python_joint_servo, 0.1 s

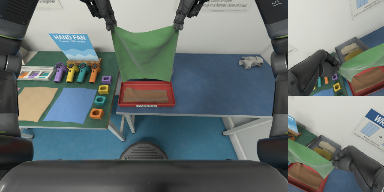R joints 96 36 -54 102 -108 100 -119, 497 -125 1200, 0 21 -98, 100 1 0, 0, tips 18 48 124, 24 55 127, 5 39 119, -10 42 56, -22 42 51. L joints 95 35 -53 103 70 -102 63, 494 118 1199, 1 -21 -98, -100 -1 0, 0, tips 17 -49 122, 26 -53 126, 5 -36 118, -10 -43 56, -22 -42 51. Torso joints 296. Base. Head 0 55. Camera 84 0 1373, 54 0 -84, 0 -100 0
right.servo_j([1.677, 0.628, -0.943, 1.776, -1.891, 1.747, -2.069])
right.gripper.move(0.000)
right.move_thumb(0.018, 0.048, 0.124)
right.move_index(0.024, 0.055, 0.127)
right.move_middle(0.005, 0.039, 0.119)
right.move_ring(-0.010, 0.042, 0.056)
right.move_little(-0.022, 0.042, 0.051)
left.servo_j([1.661, 0.602, -0.921, 1.794, 1.217, -1.780, 1.106])
left.gripper.move(0.000)
left.move_thumb(0.017, -0.049, 0.122)
left.move_index(0.026, -0.053, 0.126)
left.move_middle(0.005, -0.036, 0.118)
left.move_ring(-0.010, -0.043, 0.056)
left.move_little(-0.022, -0.042, 0.051)
torso.move(0.296)
base.move(0.000, 0.000, 0.000)
head.move(0.001, 0.960)

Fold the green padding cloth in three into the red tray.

right.servo_j([1.652, 0.671, -0.930, 1.879, -1.874, 1.764, -2.009])
right.move_thumb(0.020, 0.086, 0.101)
right.move_index(0.018, 0.031, 0.116)
right.move_middle(0.005, 0.033, 0.114)
right.move_ring(-0.011, 0.042, 0.056)
right.move_little(-0.021, 0.041, 0.051)
left.servo_j([1.669, 0.654, -0.957, 1.888, 1.255, -1.762, 1.174])
left.move_thumb(0.021, -0.080, 0.103)
left.move_index(0.017, -0.030, 0.116)
left.move_middle(0.004, -0.031, 0.115)
left.move_little(-0.021, -0.042, 0.051)
head.move(0.001, 0.957)
